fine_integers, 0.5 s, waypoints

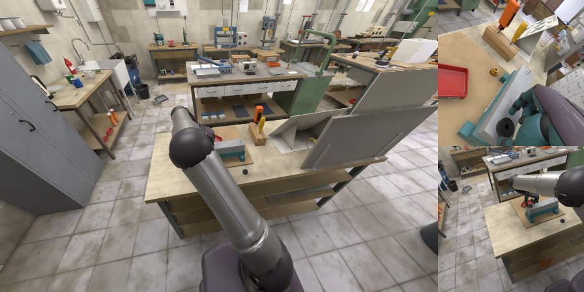R 623 92 158, 1 1 -100, 9 -100 -1, 25, tips 15 19 124, 15 75 125, 6 44 74, -10 40 66, -21 39 60. Base. Camera 23 140 708, 71 -14 -69, -19 -98 0
62267,9218,15758,-31284,-1413,-168,2520,1536,1886,12427,1486,7457,12513,609,4356,7390,-991,4043,6602,-2143,3862,5955,0,0,0

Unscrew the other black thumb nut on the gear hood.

62030,9476,15110,-30319,8261,-10,1848,1536,2386,12427,1486,7057,12513,573,4313,7345,-994,4046,6600,-2119,3858,5961,-1,5,0
